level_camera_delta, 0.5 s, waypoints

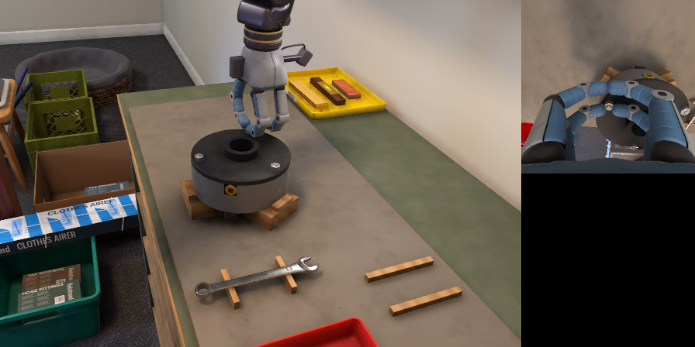R 11 379 698, -1 100 0, 45 1 -89, 0, tips 18 -7 130, 18 7 130, -18 13 130, -18 -11 131. Base. Camera 483, 2 56 83, 100 -4 0

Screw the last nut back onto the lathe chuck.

R494501506500441499514t500492501i500508501m500502500r500496499
